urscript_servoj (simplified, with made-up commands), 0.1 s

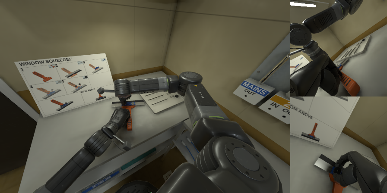R joints 92 49 -93 109 47 -87 95, 538 -251 835, 0 0 -100, 85 -53 0, 17, tips 16 31 124, 24 62 125, 7 64 125, -10 40 64, -21 39 58. L joints 48 7 -70 105 10 -40 32, 419 -219 833, 31 -52 -79, -41 68 -61, 0, tips 21 -44 80, 17 -46 124, 6 -44 74, -10 -40 66, -22 -39 60. Torso joints 208. Base. Head -39 36. Camera 123 -56 1300, 55 -50 -67, -62 -78 8
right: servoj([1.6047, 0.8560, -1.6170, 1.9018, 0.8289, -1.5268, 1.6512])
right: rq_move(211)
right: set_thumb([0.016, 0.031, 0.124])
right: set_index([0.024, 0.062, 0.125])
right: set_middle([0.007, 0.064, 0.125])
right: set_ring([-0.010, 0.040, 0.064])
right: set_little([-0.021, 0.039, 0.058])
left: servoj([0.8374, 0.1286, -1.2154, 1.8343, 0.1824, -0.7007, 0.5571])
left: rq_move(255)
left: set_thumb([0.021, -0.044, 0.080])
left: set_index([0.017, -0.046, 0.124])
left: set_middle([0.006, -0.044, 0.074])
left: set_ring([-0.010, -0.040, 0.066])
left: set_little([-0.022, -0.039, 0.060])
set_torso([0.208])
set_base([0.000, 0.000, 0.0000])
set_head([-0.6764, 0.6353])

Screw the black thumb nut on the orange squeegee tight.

right: servoj([1.6037, 0.8515, -1.6161, 1.9138, 0.8185, -1.4770, 1.5873])
right: rq_move(251)
right: set_thumb([0.020, 0.068, 0.106])
right: set_index([0.020, 0.044, 0.118])
right: set_middle([0.005, 0.043, 0.115])
right: set_ring([-0.010, 0.040, 0.061])
right: set_little([-0.020, 0.040, 0.056])
left: servoj([0.8319, 0.1303, -1.2204, 1.8182, 0.1787, -0.6983, 0.5547])
left: set_thumb([0.022, -0.044, 0.080])
left: set_index([0.015, -0.045, 0.123])
left: set_middle([0.006, -0.044, 0.075])
